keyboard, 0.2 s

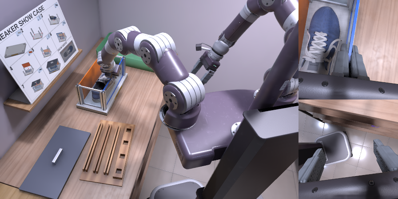R 282 713 859, -42 90 -13, -14 7 99, 94. L -133 854 1009, 13 86 50, 96 1 -26, 8. Base. Camera 993, 5 71 70, 100 -7 0

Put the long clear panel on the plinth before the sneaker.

L> x7
